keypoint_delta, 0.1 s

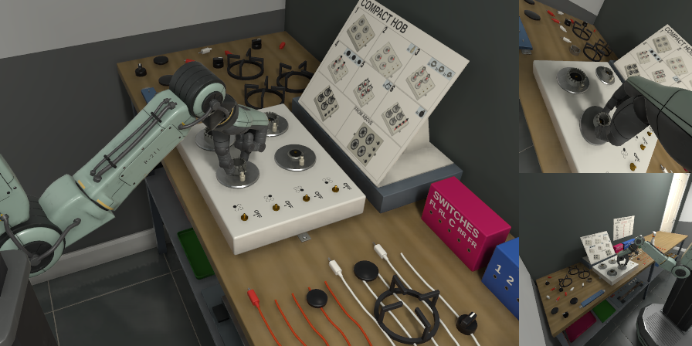R -39 659 824, 1 100 -1, 56 0 83, 17, tips 20 31 148, 21 79 150, 8 54 76, -13 52 67. Base. Camera 1559, 0 64 77, 100 -1 0

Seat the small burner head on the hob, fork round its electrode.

R500506500508499513491499487t501512497i502488497m500499500r500500500 B500500500
